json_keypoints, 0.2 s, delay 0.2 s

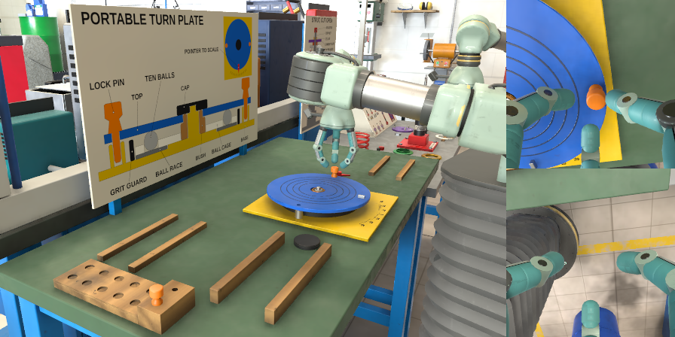R 342 -320 170, 0 0 -100, -38 -92 0, 54, tips 0 -35 147, 30 17 147, -30 17 147. L 505 62 87, 0 1 -100, 56 -83 -1, 33, tips 0 24 146, 21 -12 147, -21 -12 146. Base. Camera -113 993 424, 67 -68 -31, -71 -70 1
{"right": {"points": [342.3, -320.6, 289.8, 356.3, -286.3, 169.8, 328.2, -354.7, 169.7], "thumb": [0.0, -35.3, 146.9], "index": [30.4, 17.4, 146.8], "middle": [-29.9, 17.3, 146.5]}, "left": {"points": [505.0, 61.2, 207.0, 519.9, 40.4, 86.8, 490.2, 83.9, 87.1], "thumb": [0.0, 24.0, 146.5], "index": [21.3, -12.5, 146.7], "middle": [-21.1, -12.3, 146.4]}, "base": [0.0, 0.0, 0.000]}

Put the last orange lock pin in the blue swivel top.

{"right": {"points": [342.2, -319.8, 290.1, 356.2, -285.5, 170.0, 328.0, -354.0, 170.1], "thumb": [0.0, -35.4, 147.2], "index": [30.8, 16.7, 147.2], "middle": [-30.1, 17.5, 146.6]}, "left": {"points": [485.7, 157.6, 218.8, 500.7, 136.4, 98.7, 470.6, 180.4, 99.0], "thumb": [0.0, 24.1, 146.5], "index": [22.1, -12.7, 146.2], "middle": [-20.6, -11.9, 146.7]}, "base": [-0.1, 0.0, -0.001]}
